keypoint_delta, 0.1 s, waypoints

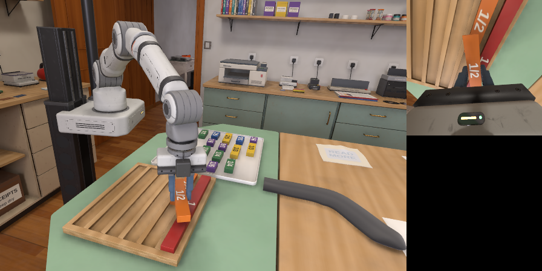R -36 367 514, 0 100 1, 98 0 19, 29. Base. Camera 1295, 2 37 93, 100 -6 0

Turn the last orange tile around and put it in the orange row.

R464508454510500520490500480 B500500501
